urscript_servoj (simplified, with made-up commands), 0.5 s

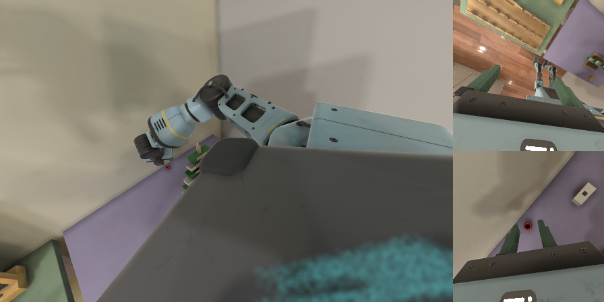R joints 109 38 -122 80 62 -64 -71, 601 -372 80, 30 -40 -87, -79 -61 1, 38. L joints 11 140 36 87 141 -107 26, 372 344 609, 0 0 -100, 0 -100 0, 110. Torso joints 462. Base. Head -63 45. Camera 115 -72 622, 32 -63 -71, -89 -46 0
right: servoj([1.8987, 0.6655, -2.1329, 1.4032, 1.0824, -1.1199, -1.2314])
right: rq_move(166)
left: servoj([0.1970, 2.4472, 0.6297, 1.5119, 2.4664, -1.8744, 0.4510])
left: rq_move(0)
set_torso([0.462])
set_base([0.000, 0.000, 0.0000])
set_head([-1.0948, 0.7828])

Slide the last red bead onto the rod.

right: servoj([1.8569, 0.6464, -2.1323, 1.3533, 1.0618, -1.0814, -1.2358])
